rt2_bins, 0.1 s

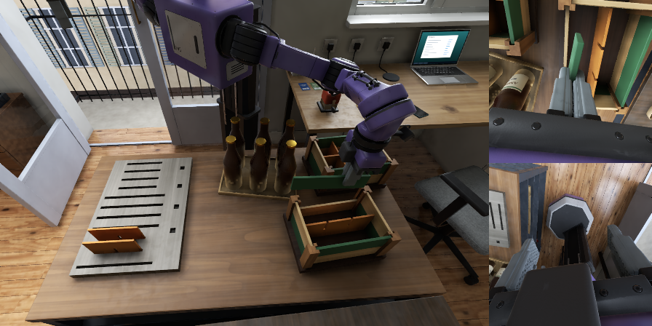R 401 -240 412, 0 0 -100, -35 -94 0, 94. L 171 685 199, 1 0 -100, 69 72 1, 6. Base. Camera 611 753 669, -48 -46 -75, -70 72 0

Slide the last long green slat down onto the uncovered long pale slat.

0 128 128 128 128 128 128 0 125 129 122 128 130 131 255 128 128 128
